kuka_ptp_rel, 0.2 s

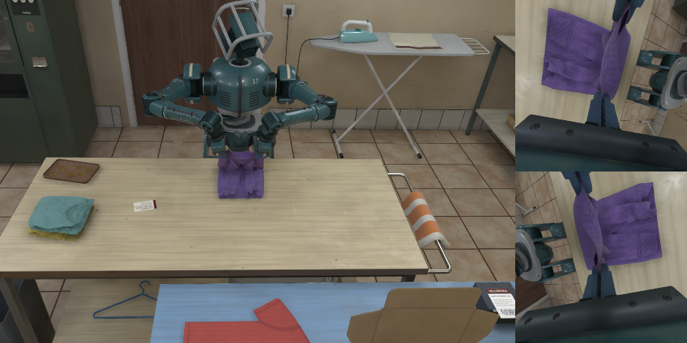R joints 99 26 -89 82 120 -95 -30, 450 -65 997, -31 21 -92, 95 1 -32, 3. L joints 97 26 -86 82 117 -97 -29, 451 70 996, -32 -20 -93, -95 0 32, 3. Torso joints 338. Base. Camera 1992 -24 2050, -80 5 -59, 4 100 3

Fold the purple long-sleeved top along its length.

R: PTP_REL {A1 -1.42, A2 -2.70, A3 -1.98, A4 -6.88, A5 1.30, A6 -1.24, A7 -4.22}
R: GRIP(0.0)
L: PTP_REL {A1 -2.00, A2 -2.78, A3 -0.75, A4 -6.85, A5 0.23, A6 -1.67, A7 -3.77}
L: GRIP(0.0)
SET_torso({t1 1.1})
